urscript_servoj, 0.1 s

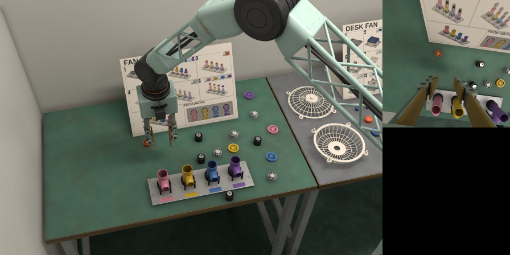R joints 46 55 85 0 42 44, 647 -634 913, -1 2 -100, -100 0 1, 53. Torso joints 215. Base. Camera 758 383 2144, -14 -64 -75, -98 22 -1
servoj([0.8009, 0.9547, 1.4863, 0.0071, 0.7266, 0.7669])
rq_move(179)
set_torso([0.215])
set_base([0.000, 0.000, 0.0000])

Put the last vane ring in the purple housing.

servoj([0.8151, 1.0257, 1.3461, 0.0019, 0.7707, 0.7571])
set_base([0.000, 0.000, 0.0002])
